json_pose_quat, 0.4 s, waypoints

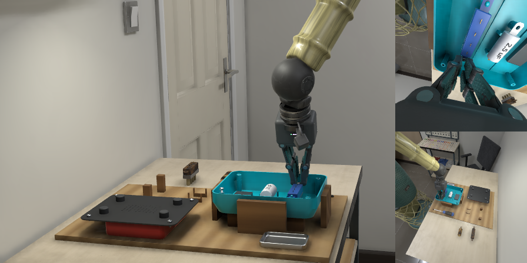R 534 -15 951, -2 -34 -94, 100 -5 0, 9. Base. Camera 395 1362 1339, 25 -95 -20, -97 -25 -4
{"arm": {"position": [0.534, -0.015, 0.951], "rotation": [0.119, 0.713, 0.680, -0.125], "gripper": 0.009}, "base": [0.000, 0.000, 0.000]}

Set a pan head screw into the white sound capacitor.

{"arm": {"position": [0.534, -0.014, 0.955], "gripper": 0.018}}
